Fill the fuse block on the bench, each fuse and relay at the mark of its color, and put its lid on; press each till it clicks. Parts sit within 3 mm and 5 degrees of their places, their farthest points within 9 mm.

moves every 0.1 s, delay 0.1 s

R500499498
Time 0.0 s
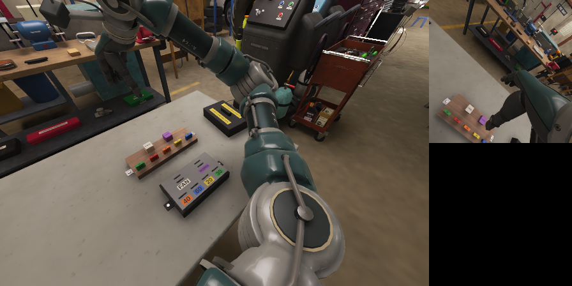C546 R438550353500600500418500558096t515488623i521606624m504606625r487607622l472604602e525549351

hold
Ri501500500r500489501l500498501
Ri502500500m501500500r500458494l502476507
Rm502500500r502437467l506446496
Rm502500500r503451448l507440468
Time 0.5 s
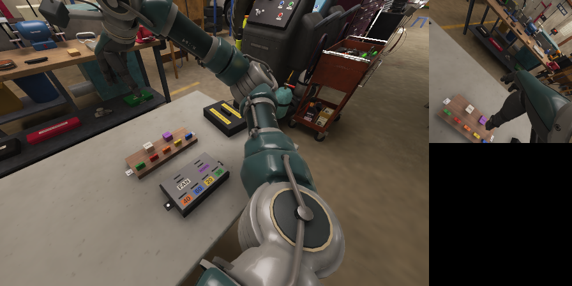C546 R438550353500600500418500558096t515488623i523605624m505606625r488560612l474575609e525549351

Ri501500500r502479458l505464455
Rl501490466
Rl500501485
Rr500500498
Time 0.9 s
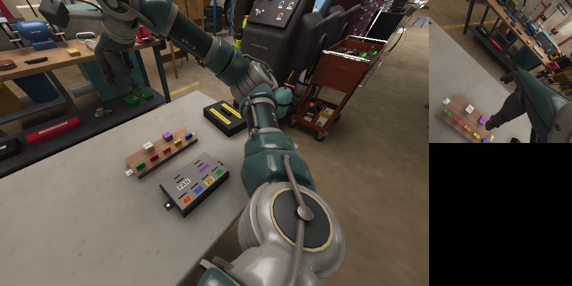C546 R438550353500600500418500558096t515488623i524605624m506606625r490539570l478538562e525549351

Rr500500498l500501497 B496500500
Rr500500498 B484500500
R502499498r500500498 B469500500
B455500500
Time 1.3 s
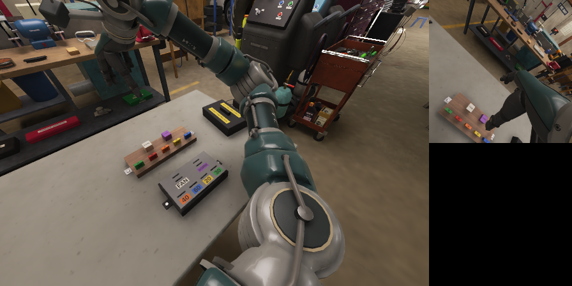C546 R439550353500600500418501557096t515488623i524605624m506606625r490539568l478539560e526549350

Rr500501499l501500500 B445500500
Rr500501499 B440500500
B441500500
B446500500
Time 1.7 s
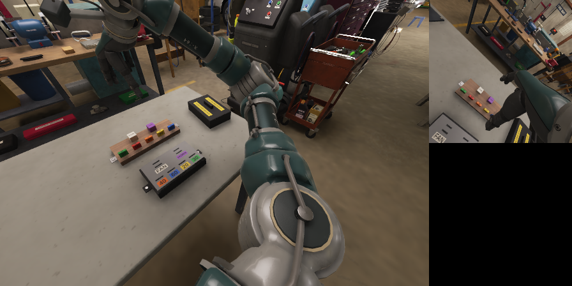C546 R439549353500600500418500558096t515488623i524605624m506606625r490540567l479539560e525549351

B456500501
B469500501
B485500500
hold
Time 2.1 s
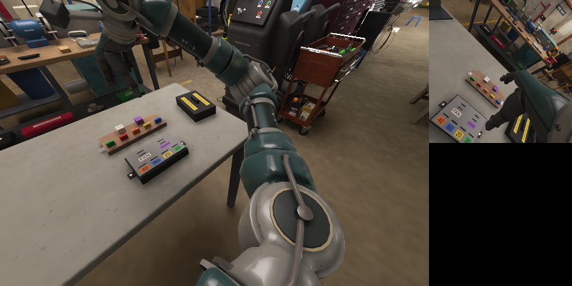C546 R438550354500600500418500557096t515488623i524605624m506606625r490540567l479539560e523549352

hold
hold
hold
hold
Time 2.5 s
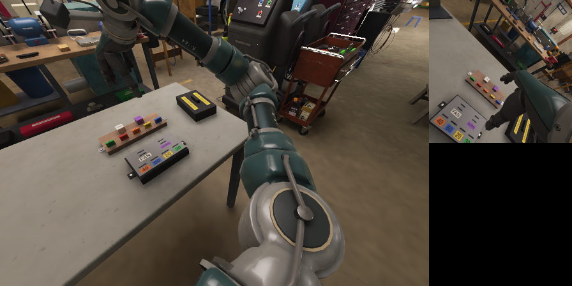C546 R438550353500600500418500557096t515488623i524605624m506606625r490540567l479539560e525549350

hold
hold
hold
R501500499i500498501
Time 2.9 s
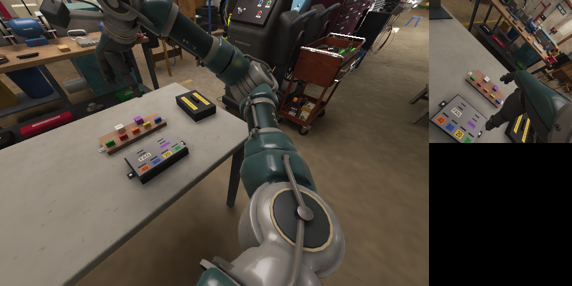C546 R438550353500600500418500558096t515488623i524605624m506606625r490540567l479539560e525549351

R508501499502503502500t500506501i500491501m500494500
R515503499503507504500t500511501i500486501m500488500
R520504499504510505500t500512501i500488500m500488500
R520505499504511505500t500512500i500490500m500488500
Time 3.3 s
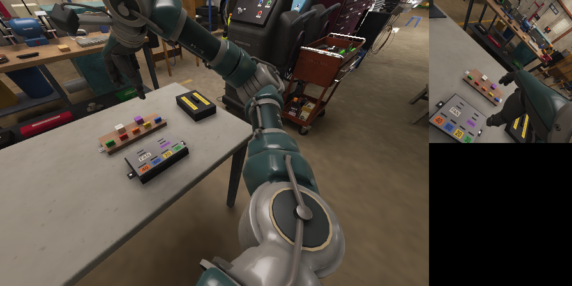C546 R444551354496600504424494564080t515498624i524591626m506595625r490540567l479539560e532550350

R518505499504509504500t500512500i500489500m500488500
R515504500502506503500t500513500i500489500m500488500
R510502499t500512500i500489500m500488500
R505501499t500511500i500488500m500488500
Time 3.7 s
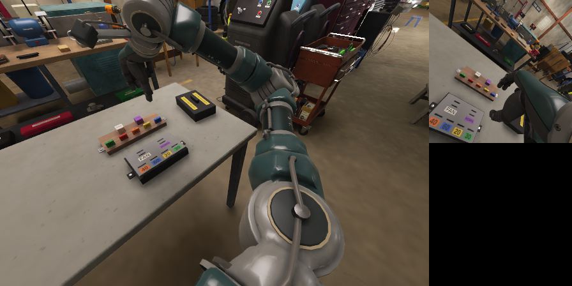C546 R450553354491599508431488571051t515513624i524578626m506580625r490540567l479539560e539551349

Rt500510500i500487500m500488500
Rt500509500i500488500m500488500
Rt500510500i500493500m500493500
R501499498t500509500m500494500
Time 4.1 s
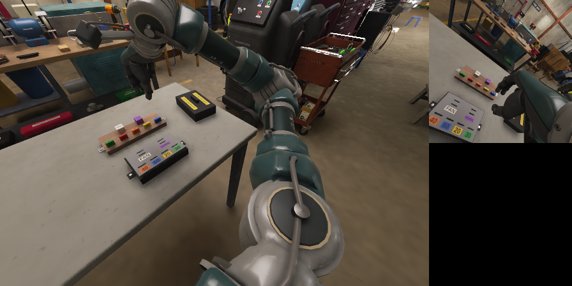C546 R450553354492599508430489571024t515525625i524563626m506566626r490540567l479539560e540551349

Rt500504500
Ri500499500m500499500
Rt500506498i500496498m500496498r500500498l500500499
R500499499t500502500i500499500m500499500r500500499l500499500
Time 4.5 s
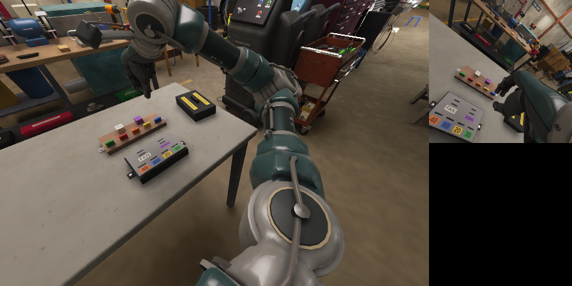C546 R450553354492599508430489571015t515531624i524561625m506562625r490540566l479539559e540551349

R495502499i500501500
R487508498l500500501
R476515498
R466522497
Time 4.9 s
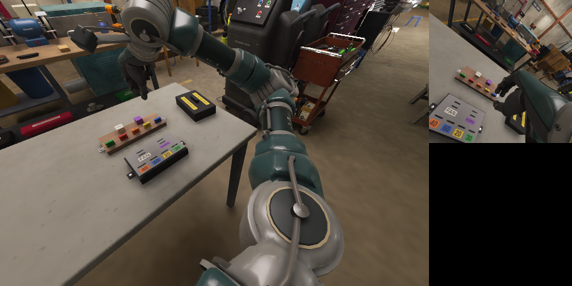C546 R445557354492599508430489571015t515532625i524562625m506562626r490540566l479539560e536552350

R459526497
R456528497
R455528497
R455528497500500500500
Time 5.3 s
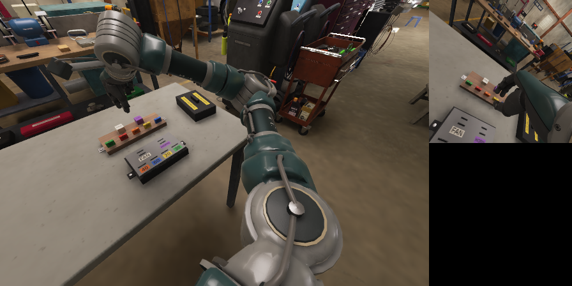C546 R427568354492599508430489571015t515532625i524562625m506562626r490540566l479539560e521556351

R456529498
R457531498
R462533498500501500500
R469536497
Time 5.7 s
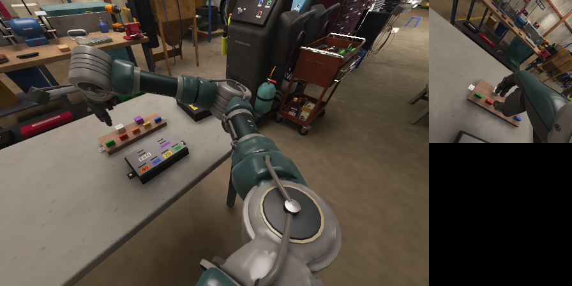C546 R409582353493600507431490571015t515532625i524562625m506562626r490540566l479539560e507561350

R479533498
R491527499
R498517499
R501508499
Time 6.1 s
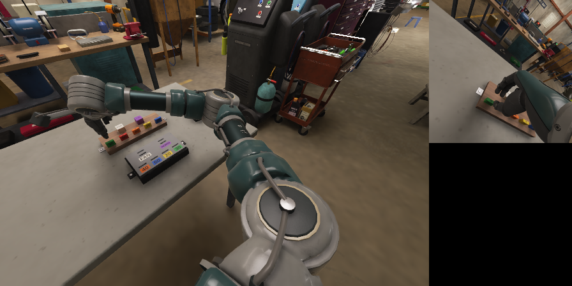C546 R403594353493599507431490572015t515532625i524562625m506562626r490540566l479539560e503566348

R500503498
hold
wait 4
R501498498
hold
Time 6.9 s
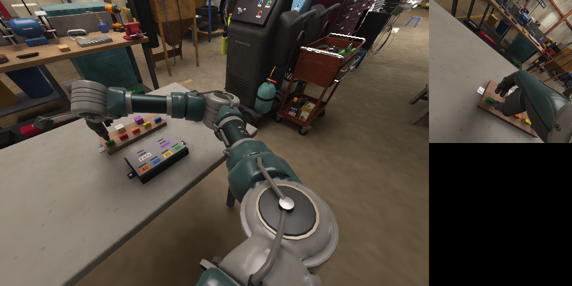C546 R403595353493599507431490571015t515532625i524562625m506562626r490540566l479539560e503567348

hold
hold
R499508499
R498516500500499499500
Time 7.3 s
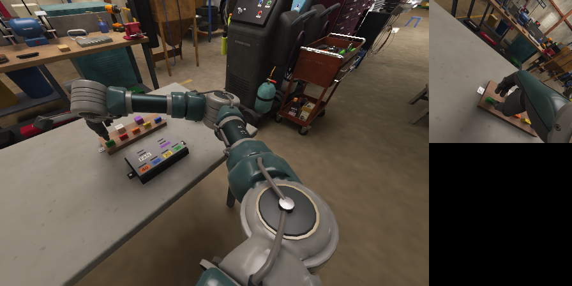C546 R403595353493599507431490571015t515532625i524562625m506562626r490540566l479539560e503567348

R499519500
R500516499
R501510499
R500504499
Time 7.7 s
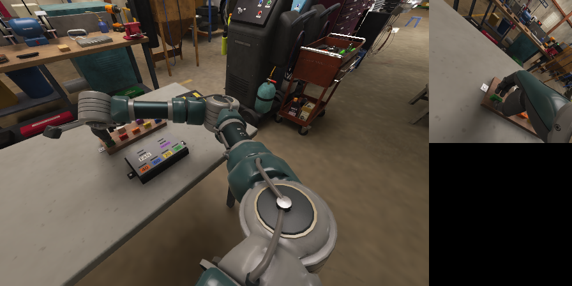C546 R403602354494600507430491571015t515532625i524562625m506562626r490540566l479539560e504570348

R500501499
hold
hold
hold
R500500499500501501500t500506500i500495500m500495500
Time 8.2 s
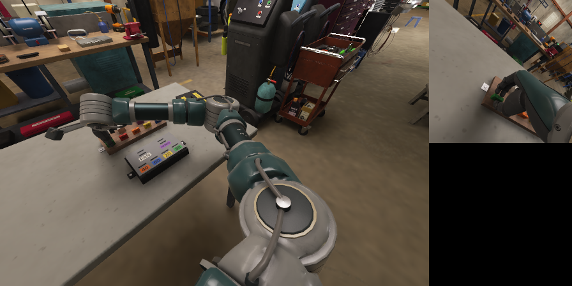C546 R402603354494600507430490571015t515532625i524562625m506562626r490540566l479539560e504570348

hold
R500500499t500506500i500495500m500494500
Rt500501500i500495500m500494500
Rt500506498i499498499m500497498l500500499
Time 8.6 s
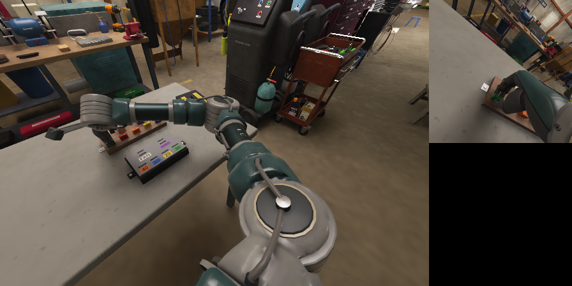C546 R402603354493599507431490572006t515536625i524557626m506557626r490540566l479539560e504570348

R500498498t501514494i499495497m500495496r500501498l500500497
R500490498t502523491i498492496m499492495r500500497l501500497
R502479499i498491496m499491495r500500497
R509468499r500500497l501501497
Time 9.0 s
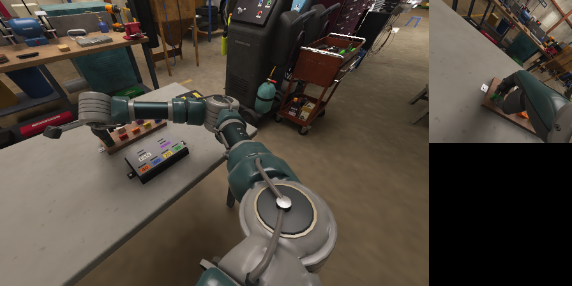C546 R403599354493599507431490571004t515538624i523557625m506557625r490540563l479539557e504568348

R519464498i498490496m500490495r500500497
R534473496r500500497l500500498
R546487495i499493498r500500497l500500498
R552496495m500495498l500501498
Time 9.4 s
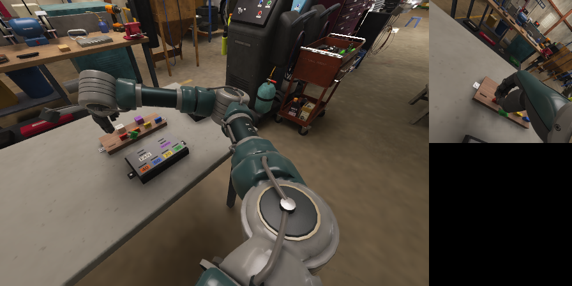C546 R416588353492599507431490572000t515546622i523554624m506552623r490540559l479540554e515564350

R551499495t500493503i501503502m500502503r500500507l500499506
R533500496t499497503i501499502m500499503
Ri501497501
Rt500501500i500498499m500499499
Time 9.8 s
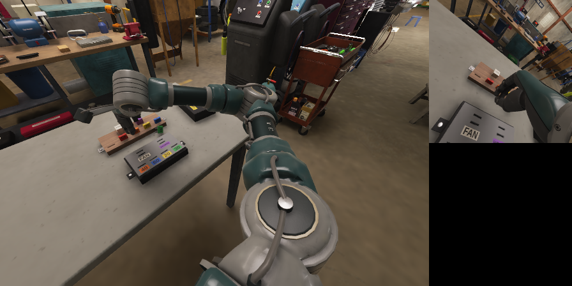C546 R429588352492599507431489572000t515542625i524554626m506552626r490540566l479539559e528563350

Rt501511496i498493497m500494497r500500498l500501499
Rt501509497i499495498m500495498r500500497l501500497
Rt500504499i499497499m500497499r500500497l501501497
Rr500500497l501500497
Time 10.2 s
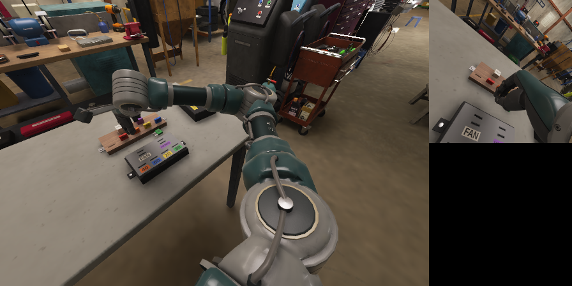C546 R429588352493599507431490572000t516543624i524552625m507551625r490540563l479539557e528563350

R503499504r500500497
R506499513r500501498l500501498
R511500525499500499500
R515500534498500498500
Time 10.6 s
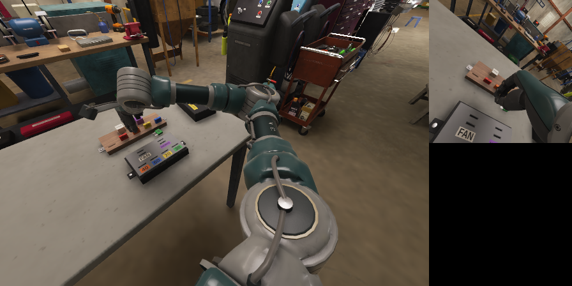C546 R432588358494600506431491572000t515543624i523552625m507551625r490541561l479540555e532562350

R517501540497500497500
R518503542496500496500
R514514533497500496500
R508528518498500497500t500504498m499498499
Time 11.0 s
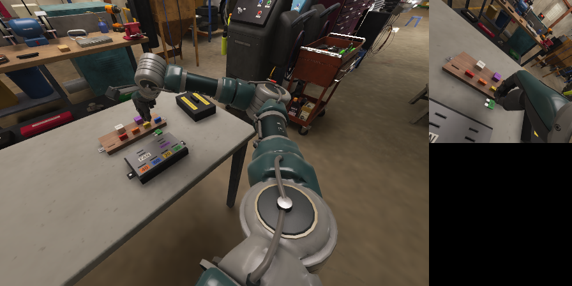C546 R439591374499600501430498572000t515543624i523552625m507551625r490541561l479541554e537562349

R503531506
R501524501
R501514498
R500506498
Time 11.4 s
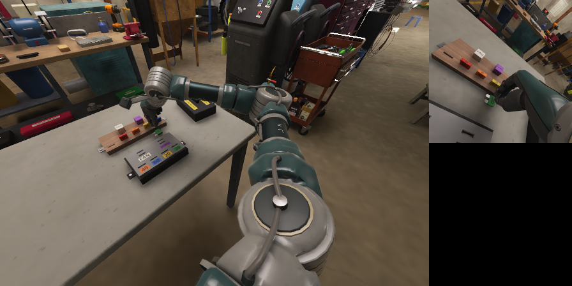C546 R440602376500600500430500572000t515543624i523552625m506551625r490541561l479541554e539564348

R500502498
Rt500504499
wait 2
R500501499
R501506499
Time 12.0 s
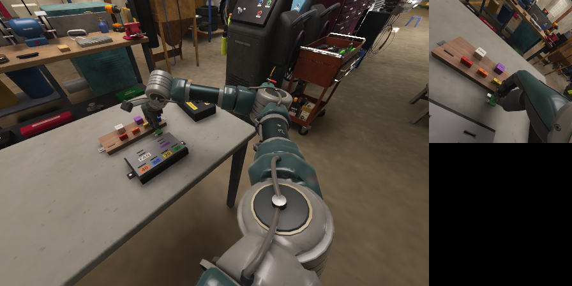C546 R439602376500600500430500572000t515543624i523552625m506551625r490541561l479541554e539564348

R502511499
R502513499
R501512499500499500500
R500507499
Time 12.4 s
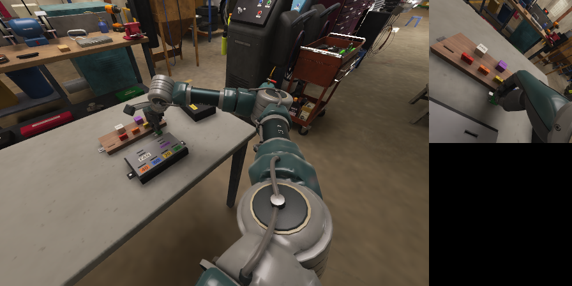C546 R440606376500600500430500572000t515543624i523552625m506551625r490541561l479541554e539565348

R500502499500500500500
hold
hold
Rt501504499
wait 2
R502501499
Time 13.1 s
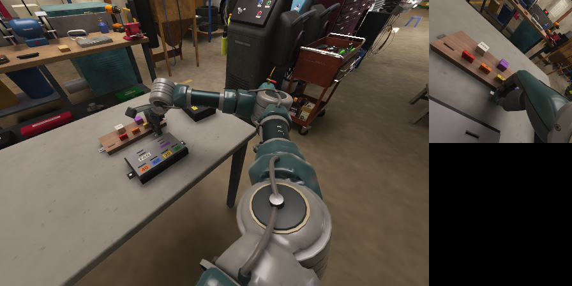C546 R440608376500600501430499571000t515543624i523552625m506550625r490541561l479541554e539565348

R505501499
R509501500
R513500501500502500500t500505498m500498499
R516500502500503500500t501513495i499494498m500494497
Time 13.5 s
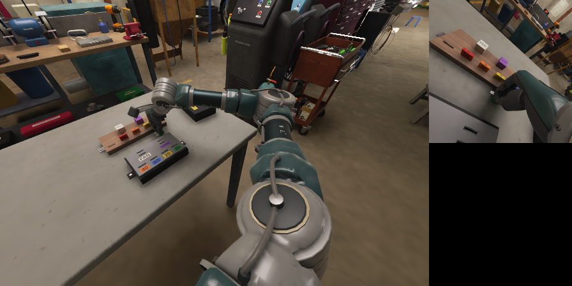C546 R442608377500600500430500572000t516543624i523552625m506550625r490541561l479541554e541565348

R516500501500504500500t502520492i498490496m499490495r499501498l500500499
R516500500500504499500t502520491l500501498
R515500500500503499500i497490496m500491495r500501497
R514500499500502500500l500501498
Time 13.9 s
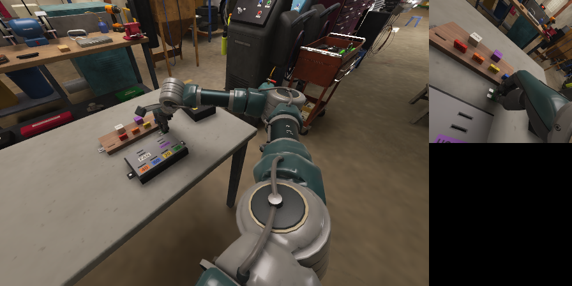C546 R449608378500600500434500575000t516547623i524552625m505547624r490542558l478541553e548563346

R513501499r500501498
R511501499t500514494i497490496m499495497l500500499
Rt500514494i497491496
R501501498t500513494
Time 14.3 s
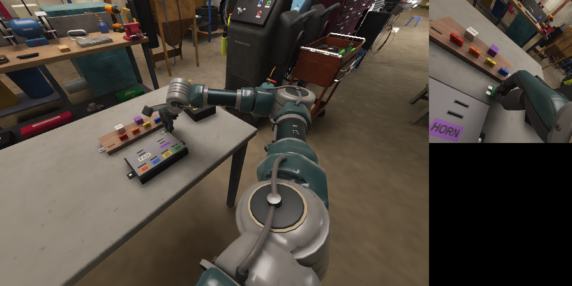C546 R454608378500600501435499576000t516547623i525552626m506547624r490543557l478542551e552561345

Rt499506497i498495498m499499499r500501498l500501498
Rt499499500i500498500m500502501
R500499498499500500500r500500501l501499501
R500494499498500501500t499500499m500502501r500499503l501498503
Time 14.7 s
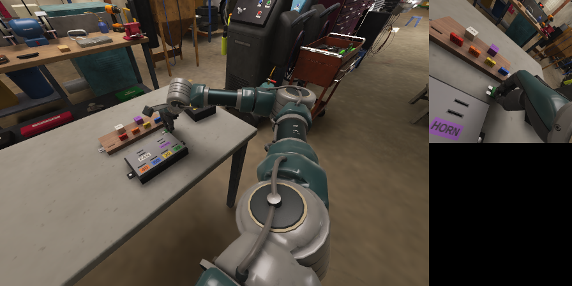C546 R454608378500600500435500576000t516545623i525553626m506548624r490543555l478542550e552561345

R500490499496499504500i499499499r500499504l501498503
R501490500493499508500t499500499m499502501r500499503l500499503
R503492500490498511500
R503493501489498513500
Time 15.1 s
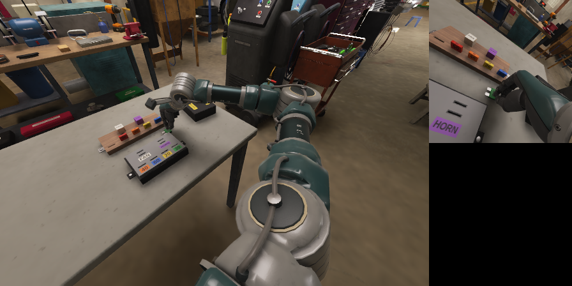C546 R454605377490599490434501575000t516545622i524553626m505548624r490542560l478540554e555560343

R502494502488498513500i500498500
R501494502488499513500l501500500
R502494501488499513500
R502494501489498513500i499498499r500500501
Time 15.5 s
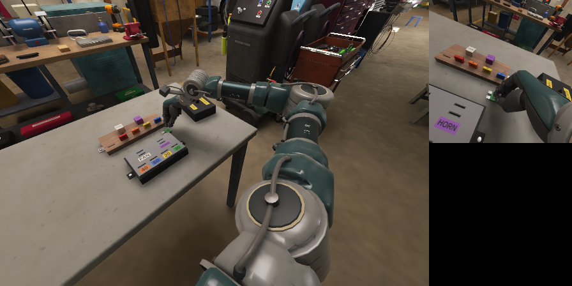C546 R454602378472592473432501573000t516545622i525553626m505548624r490542560l479540554e560557341

R502494502489498513500
R502494502490499512500
R502494502491499509500
R501496500495499505500
